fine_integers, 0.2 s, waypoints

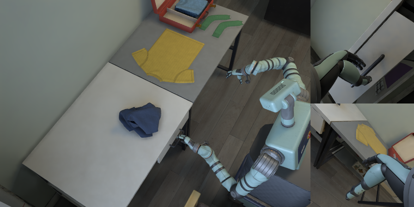R 502 -272 209, 0 0 -100, 100 0 0, 81, tips 13 -10 103, 18 89 104, 3 90 105. L 632 208 40, 77 -1 -64, -64 0 -77, 29, tips 13 -18 104, 18 -60 105, 3 -60 106. Base. Camera 214 977 1955, 31 -41 -86, -85 -53 -6
50164,-27171,20925,-22231,-22183,34,8060,1264,-1035,10330,1783,8899,10428,340,8962,10528,63228,20795,4003,-17013,17066,-8000,2919,1282,-1818,10419,1765,-5982,10497,329,-6012,10556,0,0,0

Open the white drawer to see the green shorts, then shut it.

50157,-27174,20925,-22227,-22178,30,8060,1258,-1031,10331,1784,8896,10429,337,8961,10529,63585,20826,3638,-17016,17063,-8000,2966,1305,-1735,10475,1762,-5989,10495,332,-6030,10585,-4,-3,0
